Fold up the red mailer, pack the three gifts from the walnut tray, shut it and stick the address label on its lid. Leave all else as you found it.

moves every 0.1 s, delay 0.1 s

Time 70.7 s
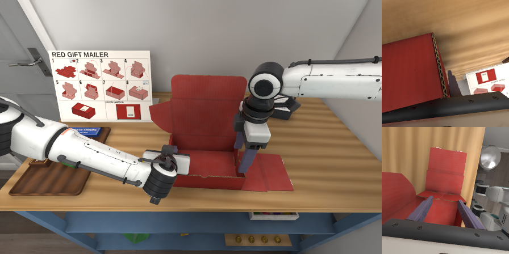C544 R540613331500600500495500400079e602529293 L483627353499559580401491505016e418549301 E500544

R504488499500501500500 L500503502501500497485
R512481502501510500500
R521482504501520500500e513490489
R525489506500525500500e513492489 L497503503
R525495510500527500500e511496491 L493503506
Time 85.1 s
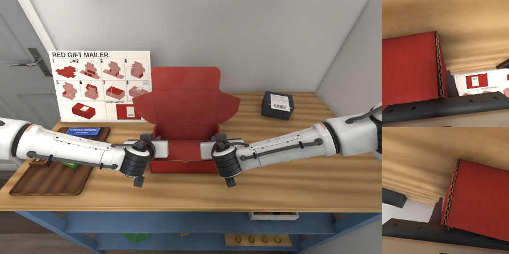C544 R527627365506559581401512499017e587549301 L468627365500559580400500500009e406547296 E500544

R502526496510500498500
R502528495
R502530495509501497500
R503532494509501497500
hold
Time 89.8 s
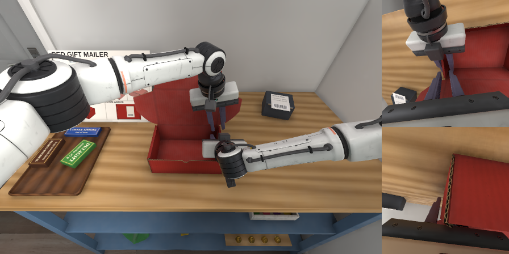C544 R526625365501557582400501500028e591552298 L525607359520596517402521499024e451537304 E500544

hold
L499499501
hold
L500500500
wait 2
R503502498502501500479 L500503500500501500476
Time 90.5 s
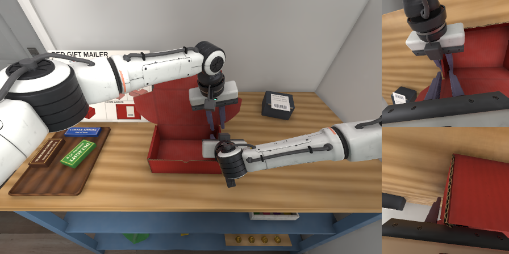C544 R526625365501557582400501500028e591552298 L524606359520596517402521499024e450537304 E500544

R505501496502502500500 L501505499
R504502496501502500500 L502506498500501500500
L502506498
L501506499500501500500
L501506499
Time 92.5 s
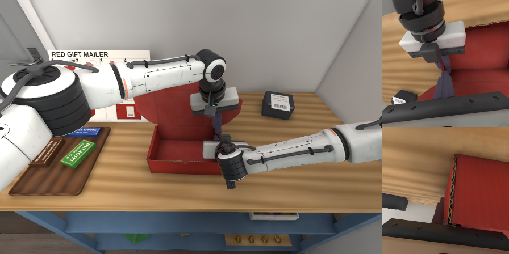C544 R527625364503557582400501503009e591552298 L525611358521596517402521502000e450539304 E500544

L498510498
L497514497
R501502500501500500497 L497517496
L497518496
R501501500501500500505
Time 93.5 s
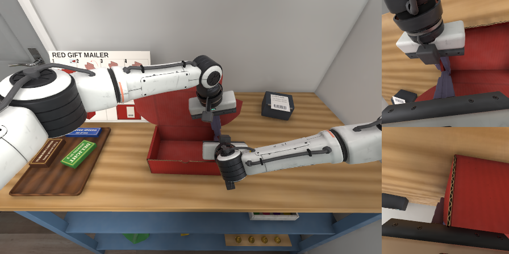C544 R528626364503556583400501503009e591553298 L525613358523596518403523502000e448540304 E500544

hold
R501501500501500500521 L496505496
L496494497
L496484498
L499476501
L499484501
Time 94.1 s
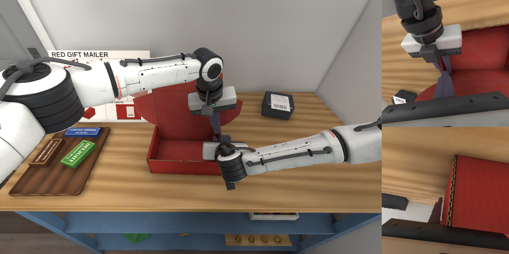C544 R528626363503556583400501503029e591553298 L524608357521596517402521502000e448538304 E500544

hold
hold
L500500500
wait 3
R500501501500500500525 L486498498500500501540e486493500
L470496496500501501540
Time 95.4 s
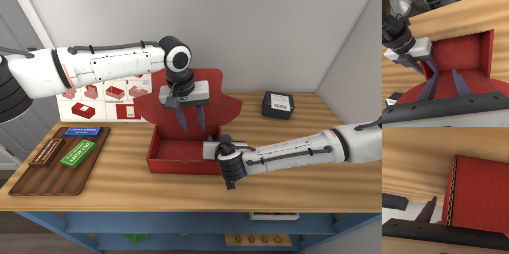C544 R527625364503557582400501503055e591552298 L501603354518597514402517506055e427534303 E500544

R500470501e507480500 L449504496498504504500
R501459500e510477498 L450505496498504504500
R504456497500498500500e515472495 L450506497498504503500
R513462491497488498500 L450507498498504503500
R522471486495477495500 L450507498498504504500
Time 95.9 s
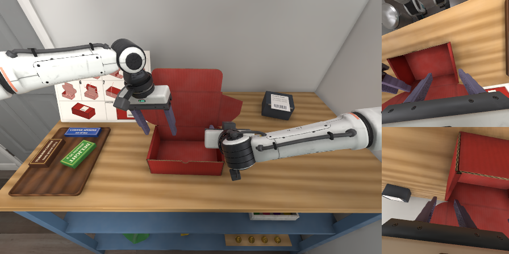C544 R528609363502556583400501502055e596542297 L473606352513599509402512514085e408533296 E500544

R525477486494472494500 L450506498498505504500
R522482490494471495500e545470454 L451507498498504503500e478501486
R516485497495474496500 L456507499498503503500
R512488502495478496500 L463506499499503503500
R510490503495480496500 L468506499499503502500
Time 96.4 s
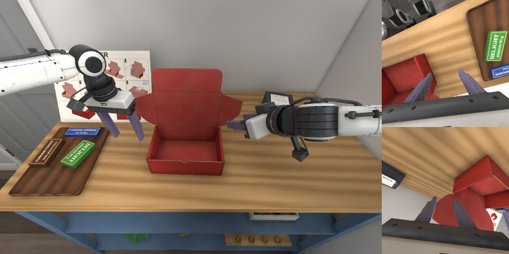C544 R540597358470565570411508455055e621526275 L446610351508600505403507522085e395535289 E500544

R507490505497483497500e496475493 L471504500499502502500
R505492505498486497500e497488497 L475503500499501502500
R505494505497487497500e501502500 L478504499499501502500
R504494505497487497500e505514501 L478504499499502502500
R504494505497483496500e505523504 L472505499499502502500
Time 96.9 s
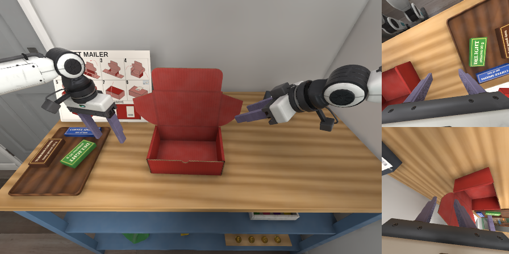C544 R544591360455571554430509429055e621516271 L431612350505600503403504526085e389536284 E500544

R506492506495478495500e499525511 L462507498499502502500
R506489507494474495500e489518520 L457509497499503502500
R505487507495471495500e479509527 L453510497499504502500
R505486506495471495500e471503530 L455511497499503502500
R506485505495474495500e465499531 L462511496499502502500
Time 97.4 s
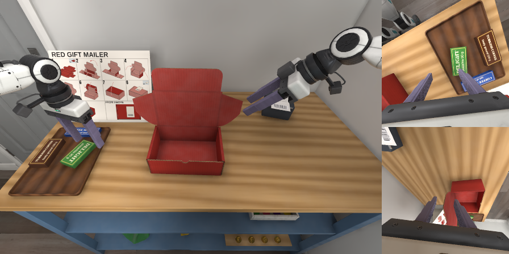C544 R547586364444579525467506406055e617526280 L410616349502600501405501531085e384538278 E500544

R506487503496480496500 L473510497
R504493501498490498500 L487505499
hold
L501499500
hold
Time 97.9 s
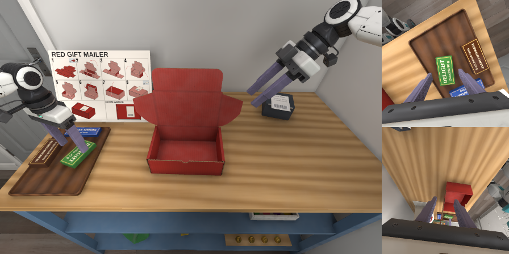C544 R549581365444583503496501400055e605526290 L398620348500600500406500533085e381540276 E500544

hold
L500511501
L500521501500501500500
L500524501
L500521500
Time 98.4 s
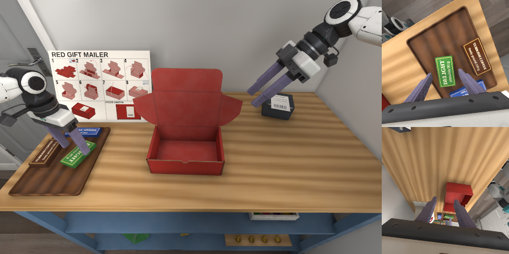C544 R549581365444583503496501400055e605526290 L398625348500600500406500533085e382542276 E500544

L500513500
hold
hold
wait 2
L500501500500500500470
hold
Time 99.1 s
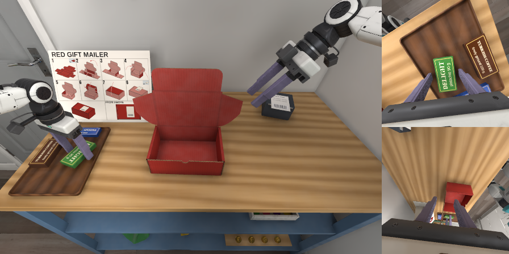C544 R549581365444583503496501400055e605526290 L398631348500600500406500534085e383544277 E500544

hold
hold
hold
hold
hold
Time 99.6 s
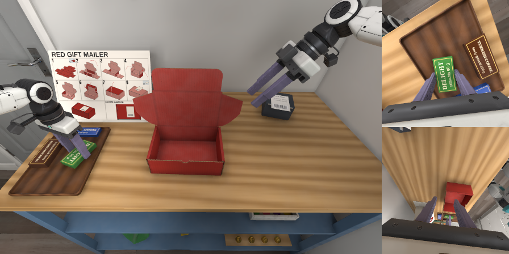C544 R549581365444583503496501400055e605526290 L398631348500600500406500534058e383544277 E500544

hold
L501487500e499491500
L506473500
L522470500500499500500
L538474499500498500500
L547478500500497500500
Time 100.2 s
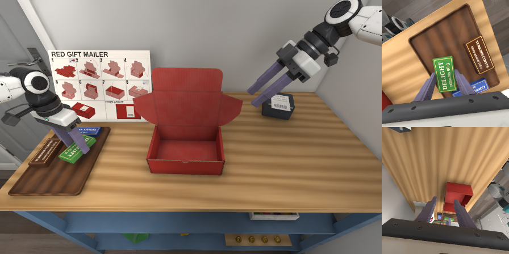C544 R549580365444583503496501400055e605526290 L402622348500600500406500533057e382540277 E500544

L549481499500497500500e512490512
L550483498500497500500e516489516
L550485497500496500500e518491517
L551487497500496500500e520493517
L551488497500496499500e522493517
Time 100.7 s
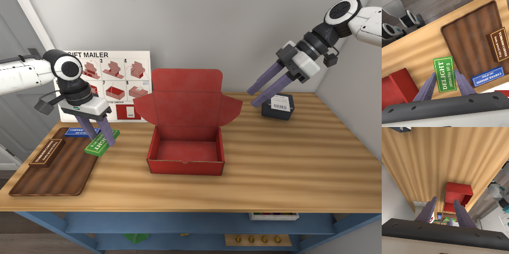C544 R549581365444583503496501400055e605526290 L429612347499600500404499527057e390535284 E500544

L552489498500496499500
L552490498500496499500
L552492498499496500500
L552494498499495500500
L552496499500495499500e535496516
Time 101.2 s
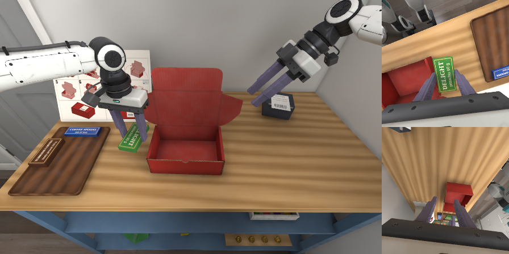C544 R549580365444583503496501400055e605526290 L458606346499600500402499519057e405532294 E500544

L552497500501495499500e538497515
L552498501501495500500e541499513
L553501502500495500500e545502511
L553502504500495499500e548503509
L551504505500495499500e548504505
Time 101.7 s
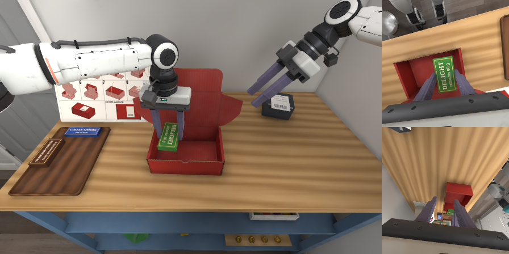C544 R549581365444583503496501400055e605526290 L487605346499600500400499509057e427531302 E500544

L543506505501496499500
L533508504501498500500
L518506503
hold
hold
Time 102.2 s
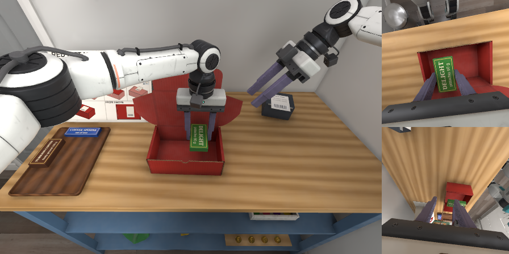C544 R549581365444583503496501400055e605526290 L508608349499600500400499503057e449535304 E500544

hold
hold
hold
L500515500
L500531500
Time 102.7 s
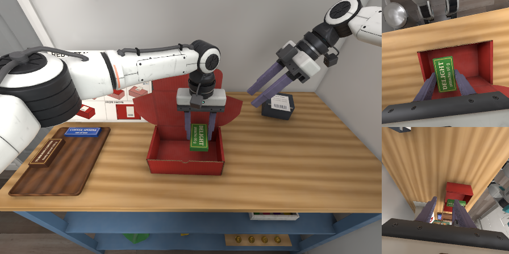C544 R549581365444583503496501400055e605526290 L508609349500600500400500503057e448535304 E500544

L500540500
L500540500
L500535500e505518499
L500526500e505511499
L500513500
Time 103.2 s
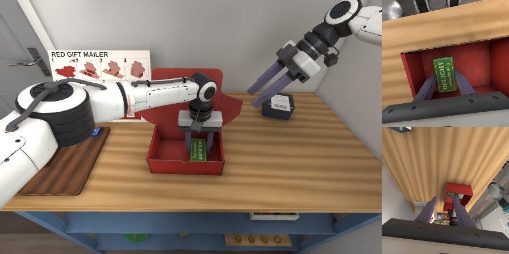C544 R549581365444583503496501400055e605526290 L508629349500600500400500503057e450545303 E500544

hold
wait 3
L500500500500500500512
hold
hold
hold
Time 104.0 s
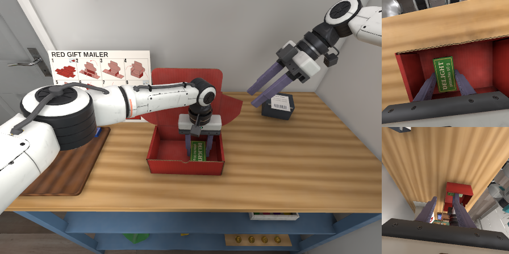C544 R549581365444583503496501400055e605526290 L508631349500600500400500503063e451547303 E500544

hold
hold
L500492500
L500477500
L500464500
L500457500
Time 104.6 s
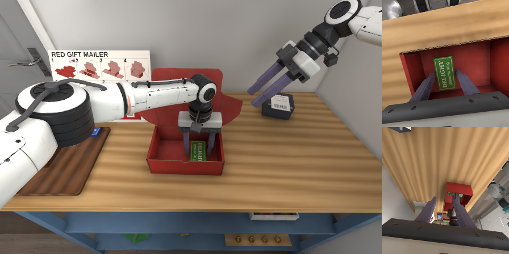C544 R549581365444583503496501400055e605526290 L508627349500600500400500504069e450544303 E500544

L494457500
L483463500e481477500
L469475500e471480500
L456488500500499500500
L450497500
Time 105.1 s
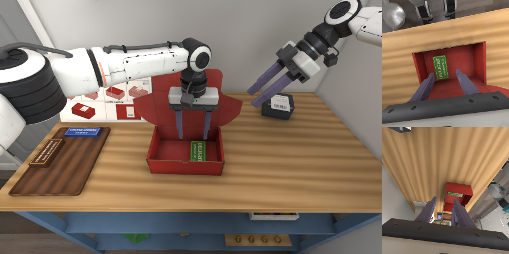C544 R549581365444583503496501400055e605526290 L500606349500600501400500503069e440533304 E500544

L448500500
L448501500
L448502500499499500500e461499489
L449503500e465499488
L449504500e465500485
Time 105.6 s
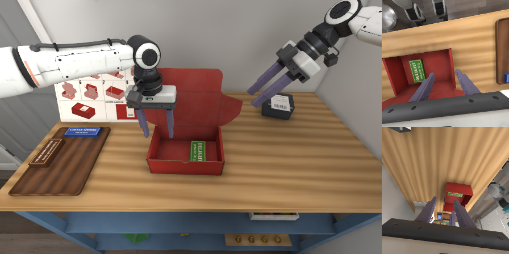C544 R549581365444583503496501400055e605526290 L472606349500600500400500502069e415532299 E500544

L448505500
L448504500500499501500
L448505500
L448505500
L448505500e477502483
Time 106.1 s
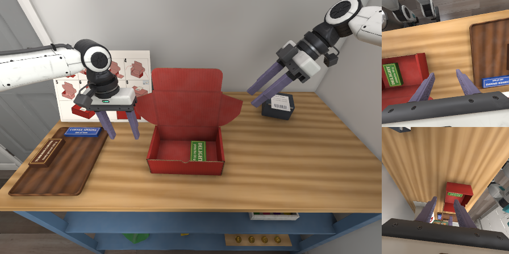C544 R549581365444583503496501400055e605526290 L443608349500600500400500501069e397533290 E500544

L449505500e479500482
L449505500500499500500e481503483
L449505500e484503485
L449506501
L448506501500499501500
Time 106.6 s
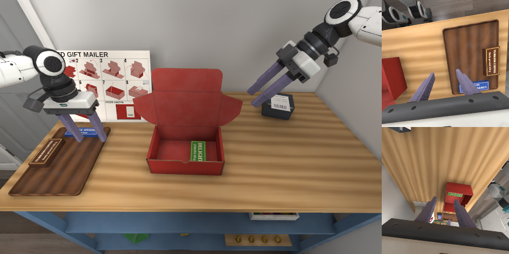C544 R549581365444583503496501400055e605526290 L414611348501600500400501500069e385535280 E500544

L448506500
L449506501
L449506501
L450507501e498503497
L455508500500499500500e500503499
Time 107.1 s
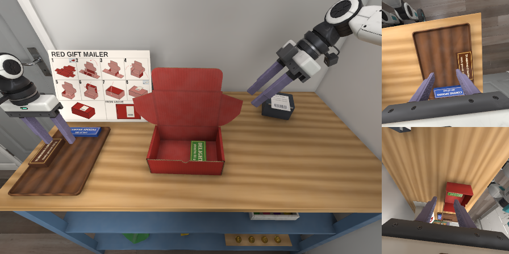C544 R549580365444583503496501400055e605526290 L386614349500600500400500499069e380538274 E500544

L463509500e502505503
L475507501
L489503501
hold
L501500500
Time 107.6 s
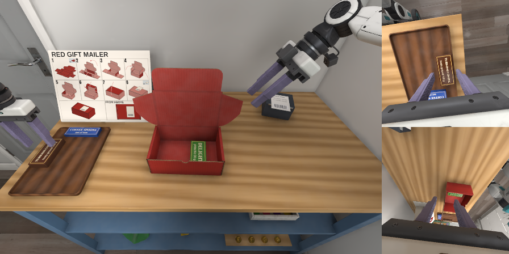C544 R549581365444583503496501400055e605526290 L369618349501600500400501499069e381540276 E500544

hold
L500503500500500501507
L500508501
L500512501
L501514501
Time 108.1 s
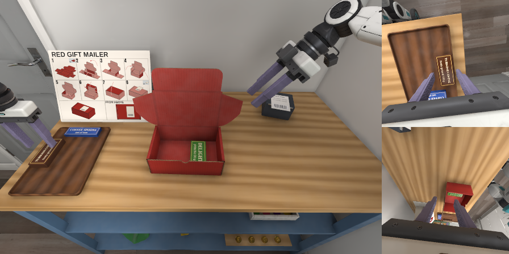C544 R549581365444583503496501400055e605526290 L369620349500600500400500499069e381541276 E500544

L501516500
L500519500
L499516500
L500508500
hold
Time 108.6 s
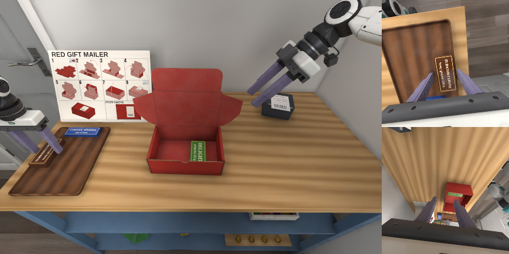C544 R549581365444583503496501400055e605526290 L369629349500600499400500499076e383545277 E500544

hold
hold
L500501500500500500478
hold
hold
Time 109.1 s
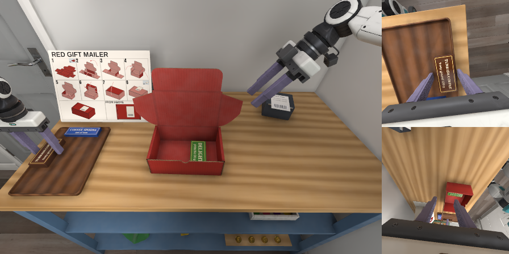C544 R549581365444583503496501400055e605526290 L369629349500600500400500499076e383545277 E500544

hold
hold
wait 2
L501487500
L505475500
L522475500e494484493
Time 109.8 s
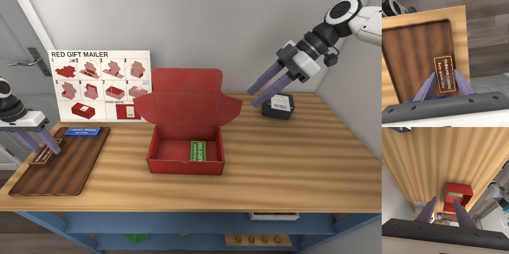C544 R549581365444583503496501400055e605526290 L369627349500600499400500499057e382544276 E500544

L539482498
L548486498
L549489497
L550490497500501499500
L550490497e505493506
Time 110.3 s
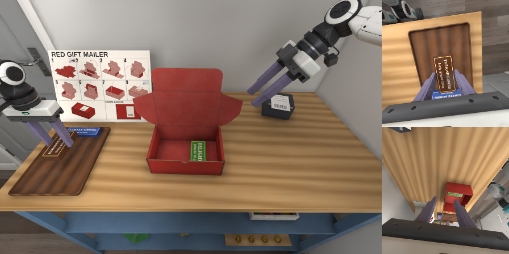C544 R549581365444583503496501400055e605526290 L389617348499600500400499499057e380538274 E500544

L550490497e508491509
L550491497
L550491496499501500500
L550491497
L550491498500501499500
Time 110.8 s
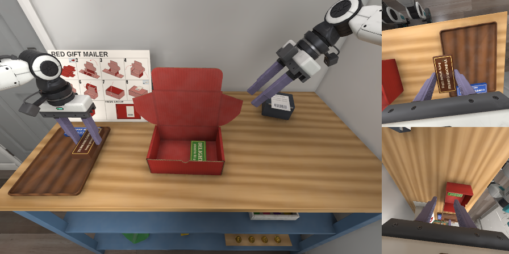C544 R549580365444583503496501400055e605526290 L417612346499600500400499500057e385535280 E500544

L550491499e519495517
L550492499e522494518
L550492499500501500500e525495519
L550493500e528496519
L550494502e530496518
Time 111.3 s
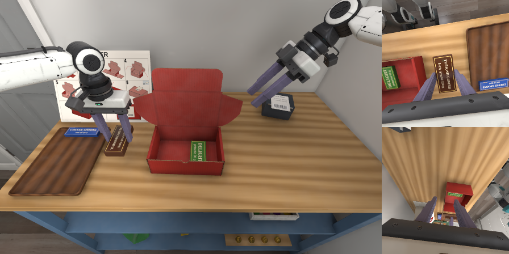C544 R549581365444583503496501400055e605526290 L445608346499600500400499501057e396533289 E500544

L550495503500501499500e532497517
L551496503e535497516
L550498504e538499515
L549499506e540500513
L542502505
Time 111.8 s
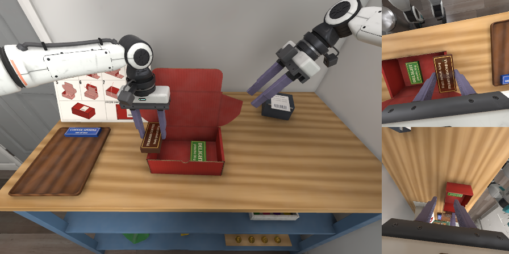C544 R549581365444583503496501400055e605526290 L473605347500600500400500502057e416531299 E500544

L532505504
L517504503501501500500
hold
L500499500
L500499500500500499500
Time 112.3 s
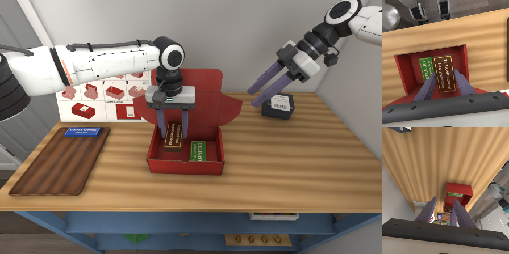C544 R549581365444583503496501400055e605526290 L487607349499600500400499503057e429533303 E500544

L500502500
L500515501
L500530501
L500539500
L500541500
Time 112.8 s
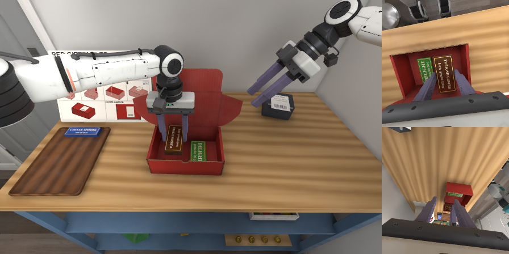C544 R549581365444583503496501400055e605526290 L487613350500600500400500503057e429536303 E500544

L500534500e505514501
L500525500
L500513500
hold
hold
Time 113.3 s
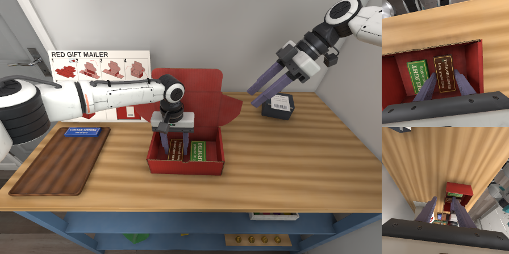C544 R549581365444583503496501400055e605526290 L487630350500600500400500503057e431544303 E500544

L500500500500500500512
hold
hold
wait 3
L500497500
L500485500
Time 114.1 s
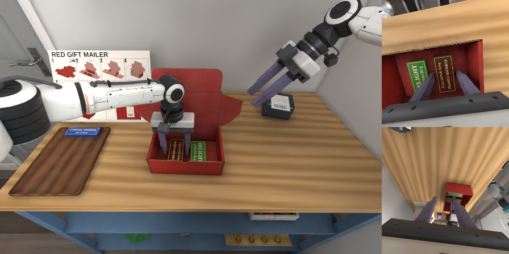C544 R549581365444583503496501400055e605526290 L487630350500600500400500503069e431544303 E500544

L500470500
L500460500
L497457501
L486462502501500500500
L473471504502500500500e477480494
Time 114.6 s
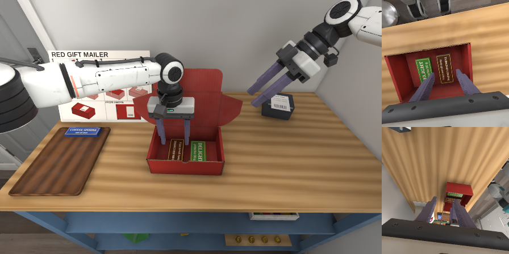C544 R549581365444583503496501400055e605526290 L487613350500600500400500503069e429537303 E500544

L460484507503499500500
L453495509505499500500
L450501512506500500500
L449502513506500500500
L450504514506499500500e468500484
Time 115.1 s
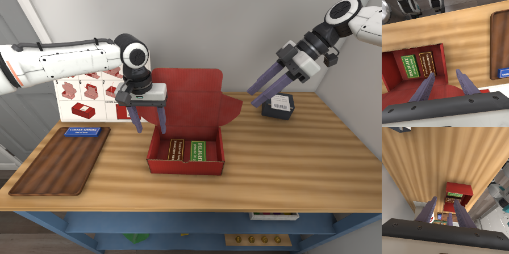C544 R549581365444583503496501400055e605526290 L465605354500600509400500503069e410531297 E500544

L451506516507499500500
L452506517507500501500
L452507517506500501500
L453508519506499500500
L453508521506499500500
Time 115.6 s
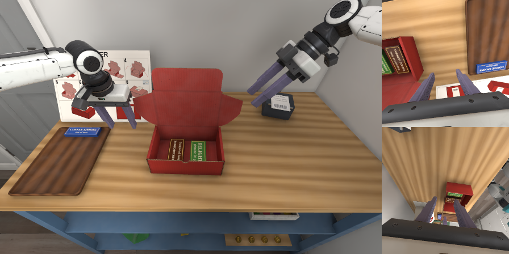C544 R549581365444583503496501400055e605526290 L438608363500598521400500502069e394534288 E500544

L453508522506500500500e487506489
L454509522507500500500e489506491
L454509522507499500500e491508492
L454509522506499500500e495509495
L454509522506499500500e498509498
